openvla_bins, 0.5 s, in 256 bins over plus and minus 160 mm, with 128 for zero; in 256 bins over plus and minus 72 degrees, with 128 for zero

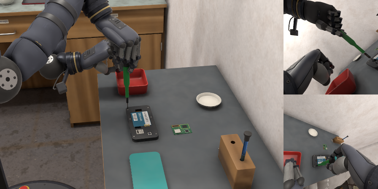R -40 -69 944, 0 88 47, 90 21 -38, 3, tips 16 35 124, 16 59 125, 6 45 63, -10 43 56, -22 42 50. L -37 -82 1072, 85 30 43, -50 68 53, 0, tips 21 -44 80, 18 -48 125, 6 -43 74, -10 -40 67, -22 -39 60. Base. Camera 1489, -1 -83 -56

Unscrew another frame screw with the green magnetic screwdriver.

128 131 130 128 128 128 0 128 128 128 128 128 128 128 128 128 128 128 128 128 128 128 128 128 128 128 128 128 0 128 128 128 128 128 128 128 128 128 128 128 128 128 128 128 128 128 128
